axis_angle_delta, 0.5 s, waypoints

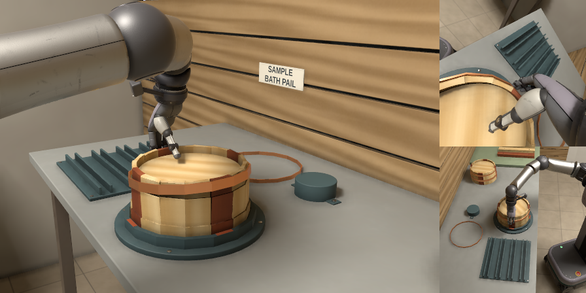R 571 -118 98, -18 -37 -91, 40 82 -41, 80, tips 13 -10 103, 17 78 106, 3 87 106, -10 90 102. Base. Camera -98 -646 380, 82 50 -29, 52 -85 0

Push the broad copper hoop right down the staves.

position: -0.6 -0.6 3.2; rotation: 0.90 -0.42 0.10 20.1; gripper: 8.1; thumb: 0.0 0.0 0.0; index: 0.1 0.8 -0.1; middle: 0.0 0.3 -0.1; ring: 0.0 -0.1 0.0
base: 0.0 0.0 0.0
